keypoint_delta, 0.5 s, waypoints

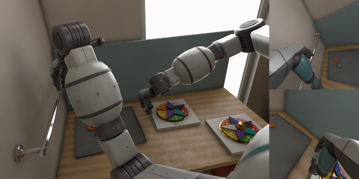R 26 643 881, -2 100 3, -36 -4 93, 15, tips 24 32 133, 26 81 135, 9 54 87. L -256 362 642, 0 100 0, 74 0 -67, 119, tips 21 14 152, 30 -130 154, 6 -130 154. Base. Camera 723, -3 50 87, 100 5 0

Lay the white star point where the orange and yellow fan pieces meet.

R593513551491499505524499500t500501499i500497500m500500500 L500500500500500500500500500t500500500i500500500m500500500 B500500500
